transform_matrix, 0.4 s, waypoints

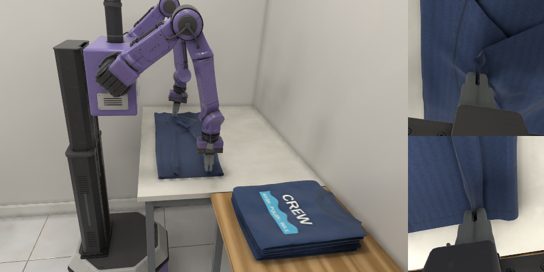R 398 -256 36, 1 0 -100, 100 -1 1, 5. L 302 253 61, -17 0 -99, 99 0 -17, 3. Base. Camera 192 -1204 638, 17 88 -44, 99 -16 6
right matrix: 0.010 1.000 0.006 0.398 1.000 -0.010 -0.003 -0.256 -0.003 0.006 -1.000 0.036; gripper: 0.005
left matrix: 0.005 0.986 -0.169 0.302 1.000 -0.005 0.002 0.253 0.002 -0.169 -0.986 0.061; gripper: 0.003
base: 0.000 0.000 0.000

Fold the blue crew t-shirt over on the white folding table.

right matrix: 0.011 1.000 0.004 0.387 1.000 -0.011 -0.003 -0.256 -0.003 0.004 -1.000 0.026; gripper: 0.000
left matrix: 0.005 0.980 -0.200 0.273 1.000 -0.005 0.001 0.252 0.000 -0.200 -0.980 0.033; gripper: 0.005
